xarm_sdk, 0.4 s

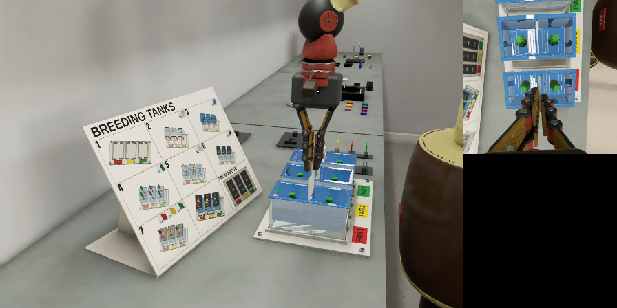R 401 177 162, 0 -1 -100, -100 1 0, 2. Base. Camera 315 1013 479, 28 -90 -34, -95 -30 -1
arm.set_servo_cartesian([400.8, 177.5, 162.3, 179.7, -0.6, -90.7])
arm.set_gripper_position(11)
base.move(0.0, 0.0, 0.0)

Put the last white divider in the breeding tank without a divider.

arm.set_servo_cartesian([401.0, 177.3, 152.6, 179.8, -0.6, -90.7])
arm.set_gripper_position(0)
base.move(0.0, 0.1, 0.0)
